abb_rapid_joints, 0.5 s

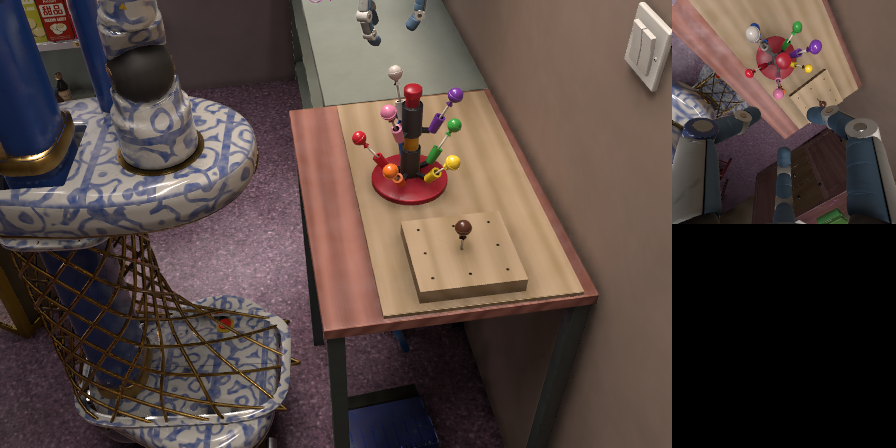R joints 63 7 63 93 -9 77 62, 471 -48 370, 12 -5 -99, 48 -87 10, 60, tips 0 -38 146, 33 19 146, -32 19 146. Torso joints 543. Base. Camera 390 -1074 916, -1 73 -69, 100 -2 -4
MoveAbsJ [63.4,6.8,63.5,92.8,-9.0,77.2,62.0], vmax, fine, tool0;
g_MoveTo 59.7;
Set_thumb [0.0,-38.3,146.1];
Set_index [32.6,19.0,146.4];
Set_middle [-32.4,18.9,146.4];
Set_torso [543.2];
Set_base [0.0,0.0,0.0];

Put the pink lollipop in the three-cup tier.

Stop;
